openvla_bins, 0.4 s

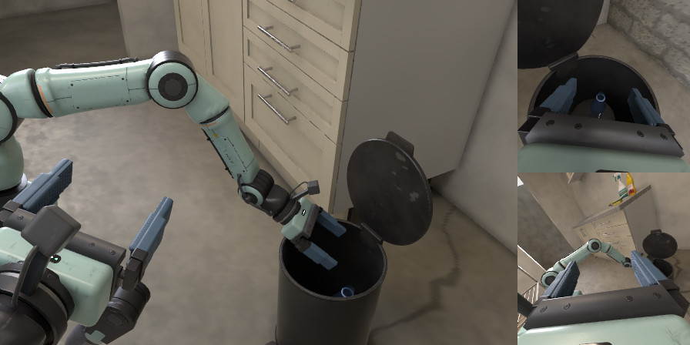R -143 23 449, 21 -55 81, 94 35 0, 94. L 170 166 1044, 79 60 13, -32 59 -74, 94. Camera 1155, 0 -78 -62

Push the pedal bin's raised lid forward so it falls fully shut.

128 128 128 128 128 128 255 124 58 116 126 115 109 255
